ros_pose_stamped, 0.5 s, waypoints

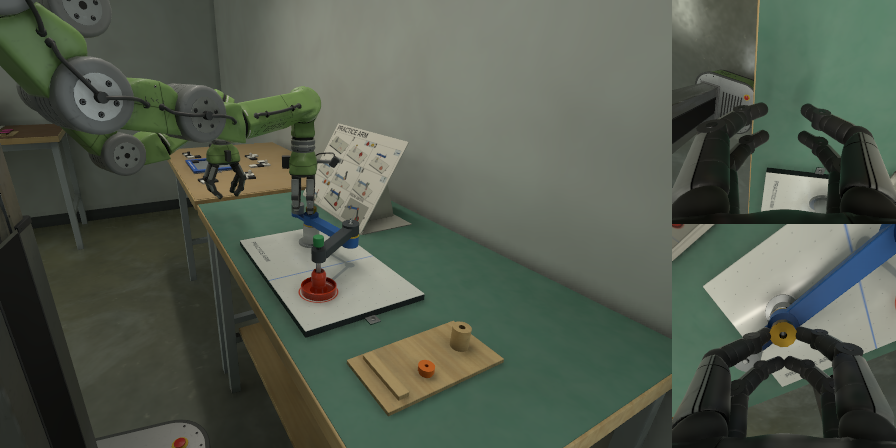R 537 134 119, 0 0 -100, -31 -95 0, 23, tips 18 -20 147, 18 19 147, -18 7 142, -18 -7 142. L 353 387 99, -1 1 -100, 95 30 0, 36, tips 18 26 146, 18 -26 146, -18 -26 147, -18 26 147. Base. Camera 311 -795 461, 30 88 -38, 95 -31 2
right_pose: {position: {x: 0.5366, y: 0.1340, z: 0.1192}, orientation: {x: 0.988, y: -0.155, z: -0.001, w: 0.000}}
right_gripper: {position: 0.0227}
right_thumb: {thumb_x: 0.0182, thumb_y: -0.0198, thumb_z: 0.1467}
right_index: {index_x: 0.0184, index_y: 0.0189, index_z: 0.1466}
right_middle: {middle_x: -0.0184, middle_y: 0.0068, middle_z: 0.1424}
right_ring: {ring_x: -0.0184, ring_y: -0.0071, ring_z: 0.1423}
left_pose: {position: {x: 0.3530, y: 0.3866, z: 0.0993}, orientation: {x: -0.592, y: -0.806, z: 0.000, w: 0.004}}
left_gripper: {position: 0.0357}
left_thumb: {thumb_x: 0.0184, thumb_y: 0.0259, thumb_z: 0.1464}
left_index: {index_x: 0.0184, index_y: -0.0258, index_z: 0.1465}
left_middle: {middle_x: -0.0184, middle_y: -0.0256, middle_z: 0.1465}
left_ring: {ring_x: -0.0184, ring_y: 0.0256, ring_z: 0.1466}
base: {forward: 0.0000, left: 0.0000, turn_left: 0.000}

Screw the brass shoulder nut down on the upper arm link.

right_pose: {position: {x: 0.5533, y: 0.1459, z: 0.1191}, orientation: {x: 0.731, y: -0.682, z: 0.002, w: 0.002}}
right_gripper: {position: 0.0069}
right_thumb: {thumb_x: 0.0180, thumb_y: -0.0128, thumb_z: 0.1449}
right_index: {index_x: 0.0184, index_y: 0.0081, index_z: 0.1438}
right_middle: {middle_x: -0.0184, middle_y: 0.0105, middle_z: 0.1436}
right_ring: {ring_x: -0.0184, ring_y: -0.0109, ring_z: 0.1434}
left_pose: {position: {x: 0.3525, y: 0.3856, z: 0.0998}, orientation: {x: -0.592, y: -0.806, z: 0.000, w: 0.004}}
left_thumb: {thumb_x: 0.0184, thumb_y: 0.0251, thumb_z: 0.1463}
left_index: {index_x: 0.0184, index_y: -0.0261, index_z: 0.1464}
left_middle: {middle_x: -0.0184, middle_y: -0.0254, middle_z: 0.1464}
left_ring: {ring_x: -0.0184, ring_y: 0.0255, ring_z: 0.1467}
base: {forward: 0.0005, left: 0.0001, turn_left: 0.001}
